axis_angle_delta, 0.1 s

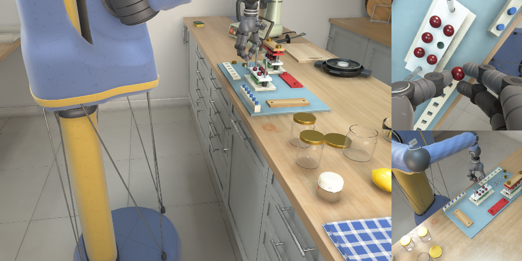R 656 11 1070, 0 0 -100, -98 -21 0, 8, tips 0 -17 176, 15 17 178, -15 11 176. Base. Camera -206 -1273 1518, 37 79 -48, 91 -42 0

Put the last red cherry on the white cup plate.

position: 3.4 -1.8 -2.4; rotation: 0.13 -0.38 0.91 1.1; gripper: 0.0; thumb: 0.0 0.5 -0.2; index: 0.0 -0.8 -0.3; middle: 0.0 0.1 0.0
base: 0.0 0.0 0.0
